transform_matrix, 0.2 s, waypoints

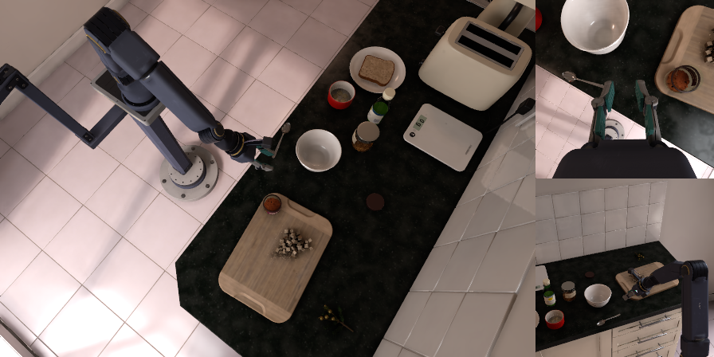R 594 38 111, 49 34 -80, 51 -86 -5, 36. Camera 821 -250 1029, -20 25 -95, 81 58 -2
matrix: 0.703 0.515 0.491 0.594 0.386 -0.856 0.344 0.038 0.597 -0.052 -0.801 0.111; gripper: 0.036

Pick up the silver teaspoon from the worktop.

matrix: 0.629 0.649 0.429 0.590 0.482 -0.758 0.440 0.051 0.610 -0.069 -0.789 0.112
